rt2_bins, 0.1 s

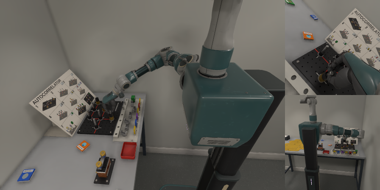R 512 -305 84, 4 3 -100, 97 25 5, 5, tips 15 35 124, 25 57 126, 7 52 125, -10 43 56, -22 42 51. Base. Camera 206 386 698, 10 -81 -57, -99 -9 -5

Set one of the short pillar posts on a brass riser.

0 128 128 128 128 128 128 233 128 126 128 128 128 128 128 129 128 128 128 128 128 128 128 128 128 128
